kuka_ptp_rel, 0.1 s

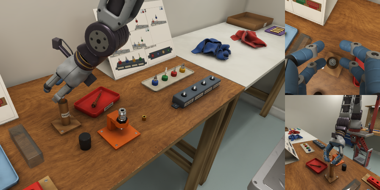R joints -26 47 110 1 -17 89, 804 301 134, 58 28 -76, 44 -90 0, 26, tips 19 -21 146, 18 20 146, -18 21 146, -18 -21 146. Torso joints 554. Camera 272 513 500, 56 -60 -57, -69 -72 8

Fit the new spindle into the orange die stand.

PTP_REL {A1 -0.02, A2 0.26, A3 0.05, A4 0.01, A5 -0.31, A6 0.00}
GRIP(17.9)
